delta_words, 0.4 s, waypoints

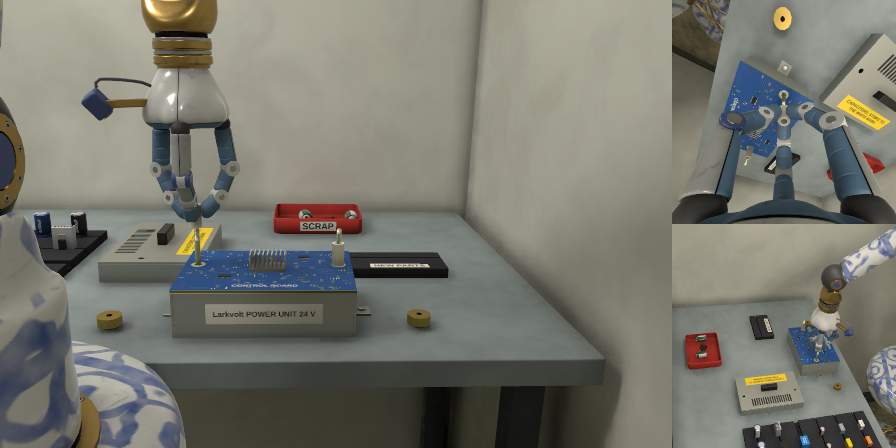R -155 153 622, 2 100 0, -4 0 100, 8, tips 0 -12 146, 10 5 146, -12 6 146. Base. Camera 274, 0 26 96, 100 -2 0

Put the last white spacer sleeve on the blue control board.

R down 25 tipleft 1 close 8t500507496i490496495m510495495 B500500500
